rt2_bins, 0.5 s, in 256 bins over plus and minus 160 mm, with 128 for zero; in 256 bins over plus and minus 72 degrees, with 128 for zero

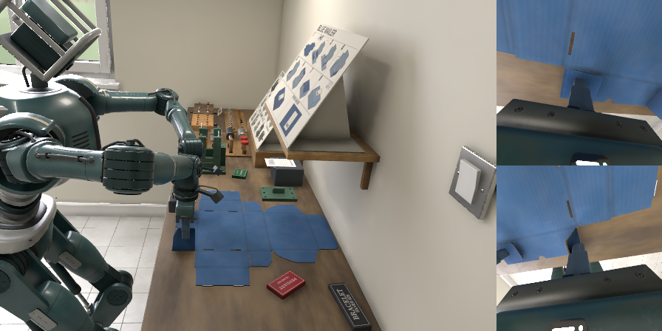R 398 -141 861, -1 5 -100, -7 -100 -5, 0. L 416 59 819, -1 -13 -99, -6 -99 13, 0. Base. Camera 389 -1094 1487, 16 90 -40, 99 -15 7

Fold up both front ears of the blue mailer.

0 130 152 97 136 128 128 255 128 128 129 128 128 128 255 128 128 128
